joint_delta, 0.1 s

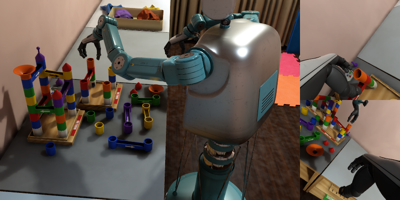R joints 69 73 -69 127 62 -55 28, 460 -251 899, 0 0 -100, 87 50 0, 57, tips 15 11 124, 21 82 126, 4 83 126. L joints 77 5 -41 58 14 -87 48, 707 136 950, 1 -1 -100, -94 -34 0, 57, tips 15 -11 124, 21 -82 125, 4 -83 125. Torso joints 256. Base. Camera -381 1066 1663, 50 -66 -57, -78 -63 4

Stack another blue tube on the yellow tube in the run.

R502501501502501498501501t500499500i500500500m500500500 L444578496699530396529501t500501500i500500500m500500500 T499 B500500500
